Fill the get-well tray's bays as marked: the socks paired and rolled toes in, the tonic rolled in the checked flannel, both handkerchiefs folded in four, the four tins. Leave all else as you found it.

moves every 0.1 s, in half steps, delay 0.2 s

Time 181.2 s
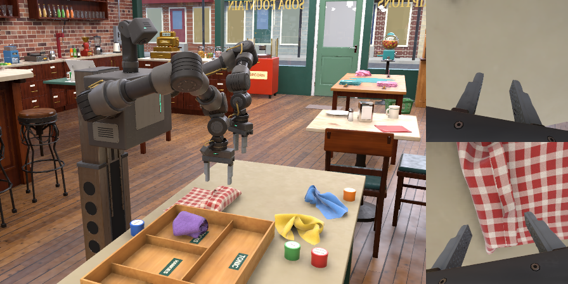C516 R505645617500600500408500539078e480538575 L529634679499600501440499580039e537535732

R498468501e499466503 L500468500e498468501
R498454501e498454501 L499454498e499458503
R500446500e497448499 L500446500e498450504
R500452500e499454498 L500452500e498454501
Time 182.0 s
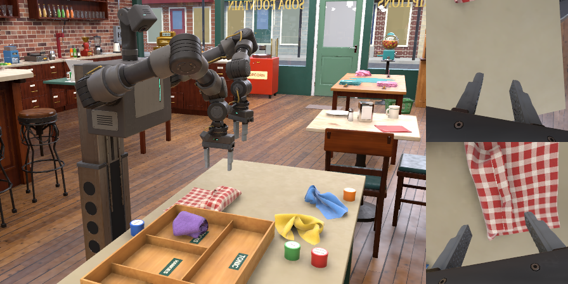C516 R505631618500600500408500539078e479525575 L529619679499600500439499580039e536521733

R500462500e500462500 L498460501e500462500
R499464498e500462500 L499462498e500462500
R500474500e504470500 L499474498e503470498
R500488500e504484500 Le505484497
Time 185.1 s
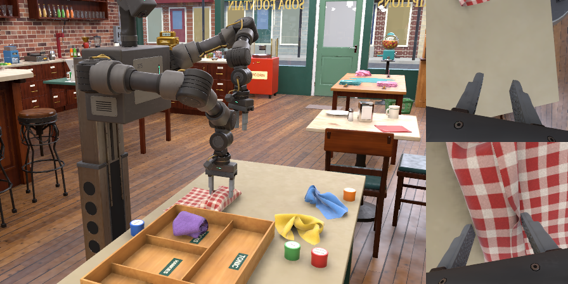C516 R508659619500600500408500539068e486551576 L529609679499600501440499580039e536509732

hold
hold
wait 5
R502494499498500492500
R505488497493500485500
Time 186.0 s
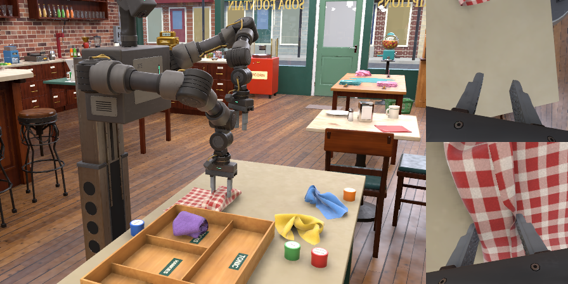C516 R508659619500600500408500539052e486551576 L529609679499600500440499580039e536509732

R510486497491500477500
R513486495488500472500
R513490495487500471500
R513492495487500471500
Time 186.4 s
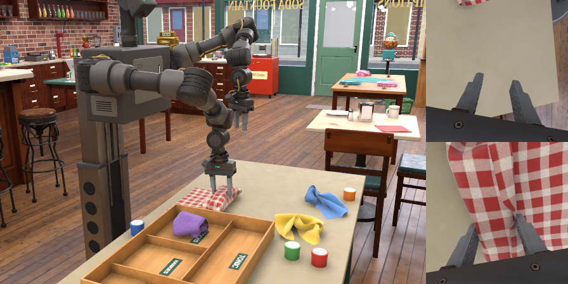C516 R509657618512599495409512539052e486549577 L529609679499600501440499580039e536509732

R515494493488500468500
R516494492488500468500e500526516
R517494494488500468500
R517494494486500469500
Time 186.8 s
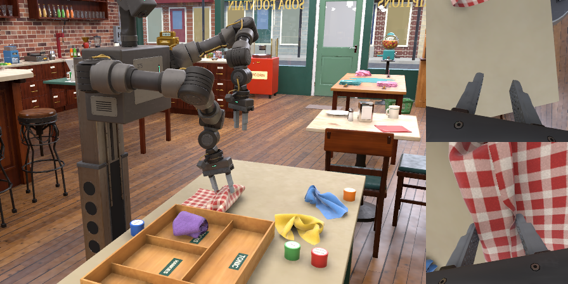C516 R512656617530595487413533537052e487550579 L529609679499600501439499580039e536509732

R518496491486500469500
R523498491486502469500
R524500490488502468500
R524500490488500468500
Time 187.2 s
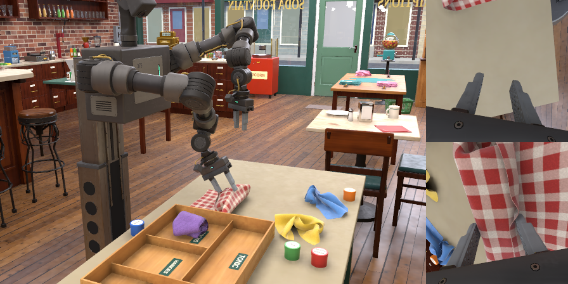C516 R516656615550584479423554533052e488555585 L529609679499600501440499580039e536509732

R520502490486500469500
R516504492487500471500e497548560
R508508498490500476500e499538568
R504508500492500484500e500522566
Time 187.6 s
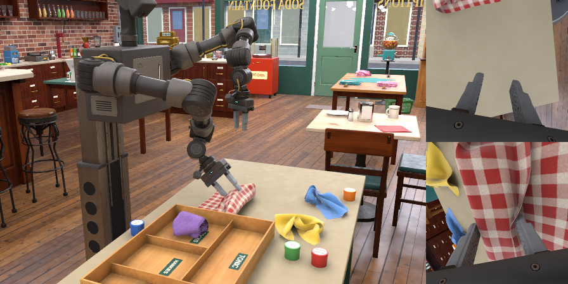C516 R520656613567569472437572527052e489562593 L529609679499600501440499580039e536509732

R502506499495500491500e500510542
Re499504517
hold
hold
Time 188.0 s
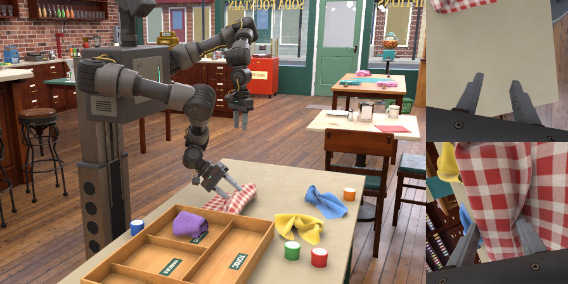C516 R522657613576557468447582523052e489568605 L529608680500600500440499580039e536509732

hold
hold
hold
R502500499
R505500497501500502513e499500482
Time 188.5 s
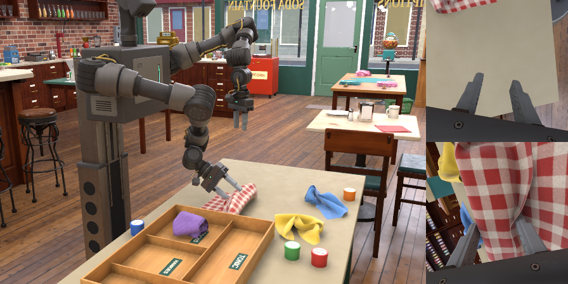C516 R522657613576557468447582522052e489568606 L529609679500600500440499580039e536509732

R509496495e497500476
R509492495500500500530e499498479
R505486497e502490492
R502486499e505484501
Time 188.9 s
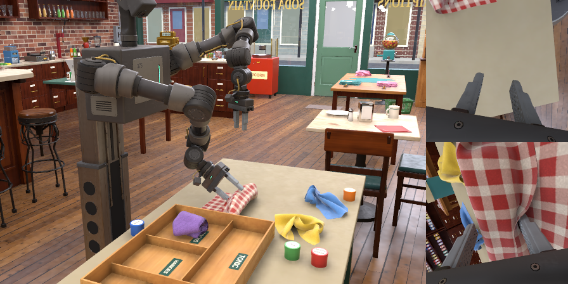C516 R523656612575558468447582522075e489568602 L529609679499600501440499580039e536509732

R497486502501500502500e506476517
R489486504e508472533
R484488508502500503500e505472536
R481490507500502504500e505478532
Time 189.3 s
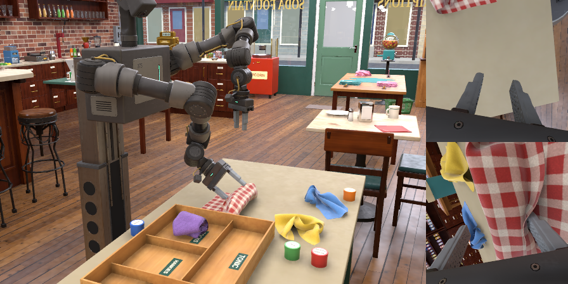C516 R523654612575558469447581523082e490565603 L529609679499600501440499580039e536509732

R481490507501502506500e503480521
R481490507501500506500e502482515
R486492504503500505500
R489496504
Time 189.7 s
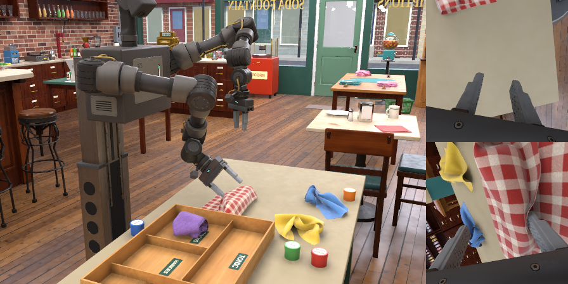C516 R519652614573561469444579524082e491560610 L529609679499600500439499580039e536509732

R495498503501500502500
hold
hold
hold
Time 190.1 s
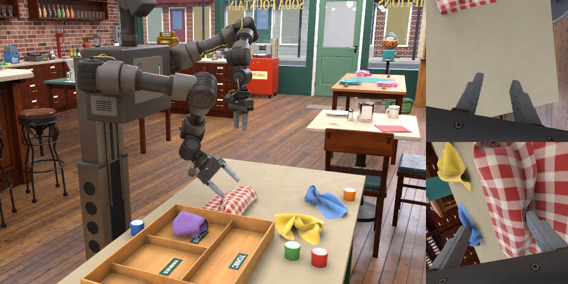C516 R517651615572563470442578525082e491558610 L529609679499600501440499580039e536509732

hold
R496496498502500508500
R495494499505500516500
R494490501510500524500e500458426
R490488503513500529500e493464404
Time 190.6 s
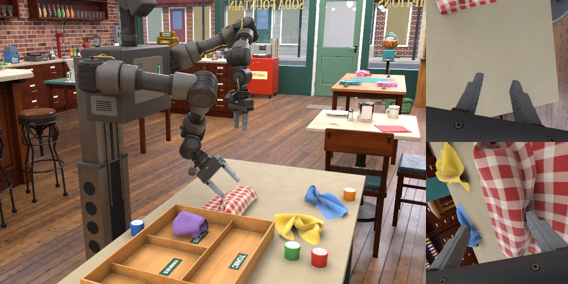C516 R517650615568567471438574526082e491554606 L529609679499600500440499580039e536509732

R490486503515500533500
R493486504515500533497
R494490506515500533500
R494492506515500533500
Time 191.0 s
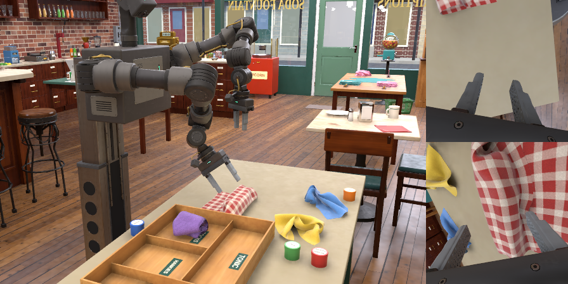C516 R515648615554581477426559532082e490549592 L529609679499600501440499580039e536509732

R497492502513498534500
R500492500513498534500
R503494498515500533500
R507494496515502533500
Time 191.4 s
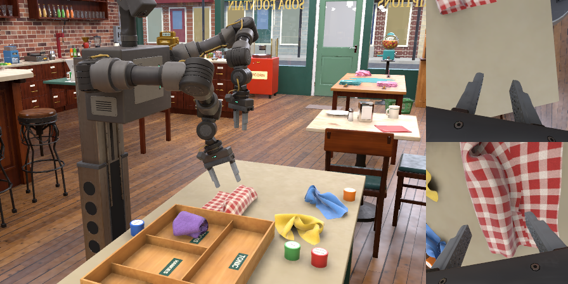C516 R515646616534593485414537536079e487543580 L529609679499600500440499580039e536509732

R511494496515500533497e495490487
R514496496514500531500e499492498
R511496496510500524500e500502500
R508498498508500516500e501504502
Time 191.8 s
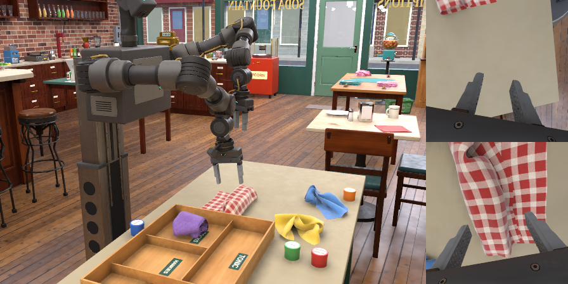C516 R516645615511599496409512539078e485541575 L529609679500600501440499580039e536509732

R503500498503500510500e502504499
hold
hold
hold
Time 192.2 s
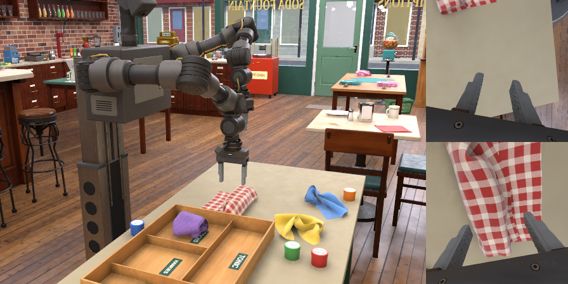C516 R518645615500600500408500539076e485541575 L529609679499600501439499580039e536509732

R505506497
R513512495500500500503
R518520491
R519526493
R513532495
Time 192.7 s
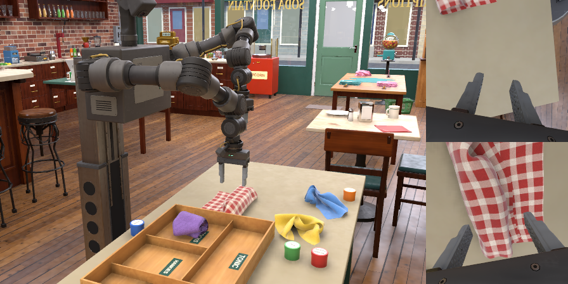C516 R519646614500600500408500539076e486543576 L529609679499600501440499580039e536509732

R508536498
R503538498
R502536499500500500497
R500528500
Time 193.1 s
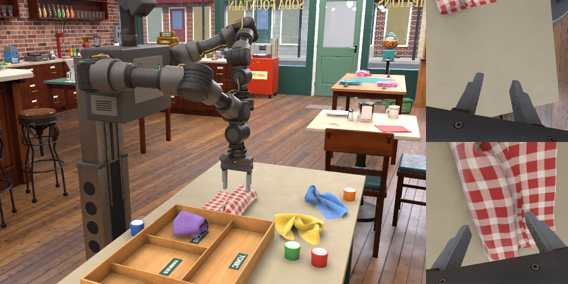C516 R522653613500600500408500539079e486549578 L529609679499600500440499580039e536509732

R500520500
R500510500
hold
hold
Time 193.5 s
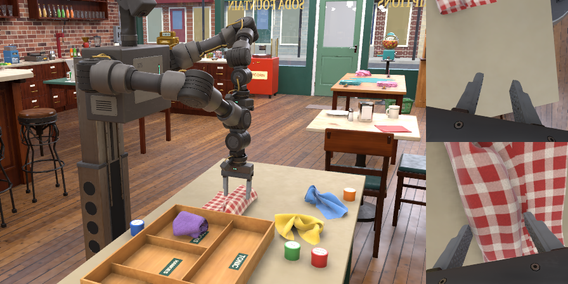C516 R522659613499600500408499539076e487553579 L529609679499600501440499580039e536509732

hold
hold
R500500500500500500460
hold
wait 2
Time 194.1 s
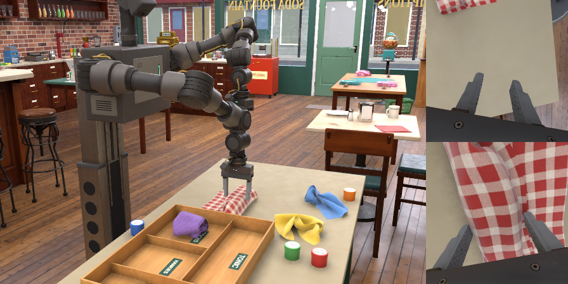C516 R522659613500600500408499539075e487553579 L529609679499600501440499580039e536509732

hold
hold
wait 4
R500494500498500492500
R500488500493500485500
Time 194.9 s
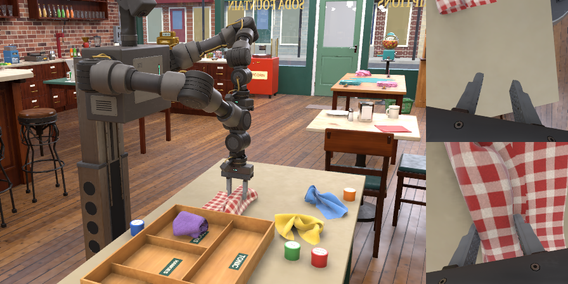C516 R522659613500600500408500539048e487553579 L529609679499600501440499580039e536509732

R502486499491500477500e500480493
R502486499488500472500
R499488498487500471500
R502488499489500469500
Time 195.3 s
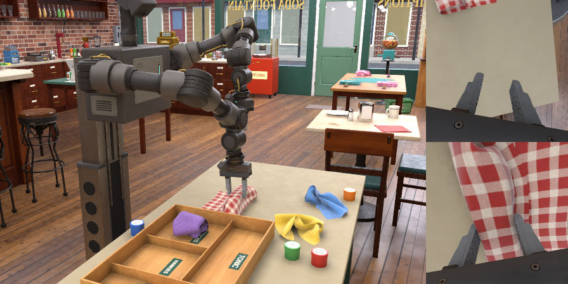C516 R522657613511599495409512539048e486550577 L529609679499600501440499580039e536510732

R502494499489500469500
R502496499486500469500e502518511
R503494501487500471500e501526509
R504494500487500471500
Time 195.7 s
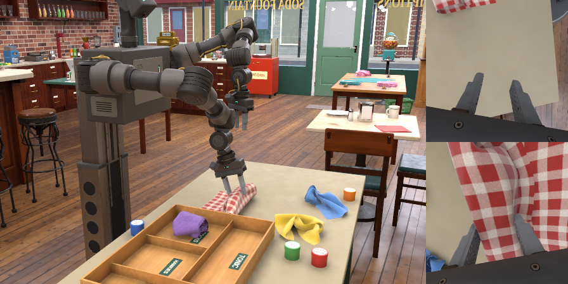C516 R523656612533593486414536537048e486551578 L529609679499600501440499580039e536509732

R505496497486500469500e501538513
R505496497486500469500e499546514
R505498497489500469500
R505500497488500468500
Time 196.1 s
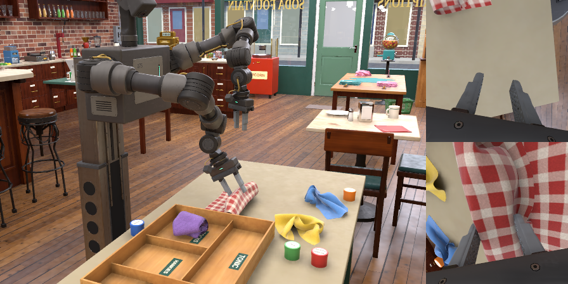C516 R524655612552582478424557532048e486558580 L529609679499600501440499580039e536509732

R505502497486500469500
R504504500486500469500
R504506500490502476500
R501506502492500484500
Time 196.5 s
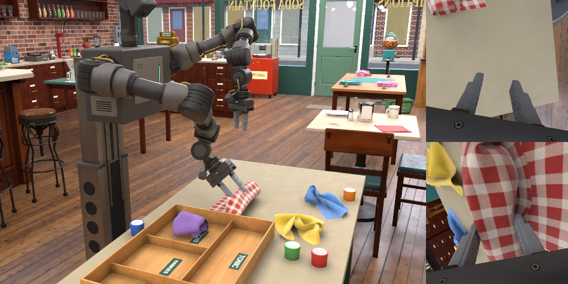C516 R525656611567569472437572527048e487565585 L529609679499600501440499580039e536509732

R499502498495500491500
R498500501497500495500
hold
R500498500
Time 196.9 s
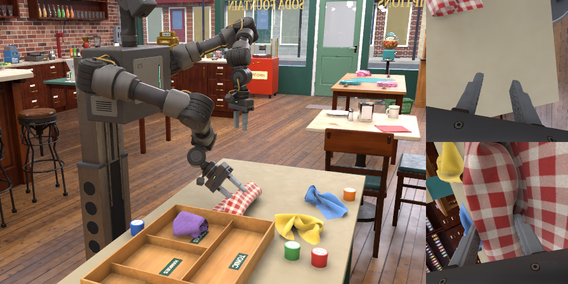C516 R525657611575558469446581523048e486573591 L529609679499600501440499580039e536509732

hold
hold
hold
hold
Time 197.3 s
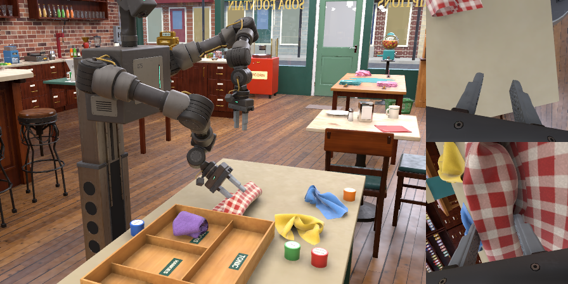C516 R525657611575558468447582523048e486573592 L529609679499600501440499580039e536509732

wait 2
R502496499499500498508
R505496497500500500517
R510492497
R509490495500500500524
R505486497
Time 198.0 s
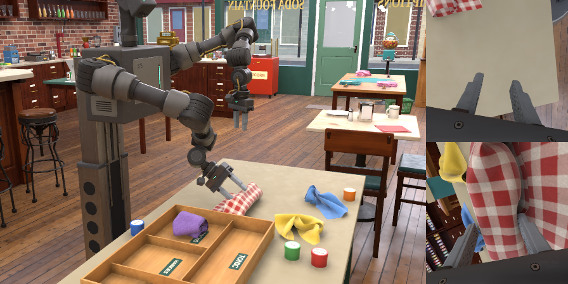C516 R527656611575558468447582523065e486572591 L529609679499600500440499580039e536509732

R503484498e504484502
R498486504e510478520
R490488506501500502500e514468536
R482488509502500503500e515466540
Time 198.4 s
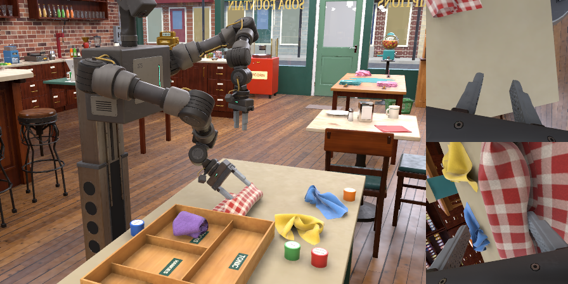C516 R527653610575558468447582523082e487570590 L529609679499600501439499580039e536509732

R481488507503500505500e511464538
R481490507501500506500e510470529
R483492506501500506500e505478520
R484492505501502506500e503486510
